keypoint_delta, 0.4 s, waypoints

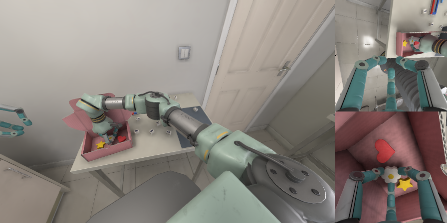R -314 521 364, 0 100 0, -63 0 -78, 34, tips 0 -25 146, 21 12 146, -22 12 146. L -536 318 266, 33 92 21, 56 -37 74, 25, tips 0 21 147, 18 -10 146, -18 -10 146. Base. Camera 1411, 0 67 75, 100 0 0

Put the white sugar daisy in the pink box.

R500512500503499503498499496t500498500i502501500m498501500 L500500500503498503498501496t500500499i500500500m500500500 B500500500
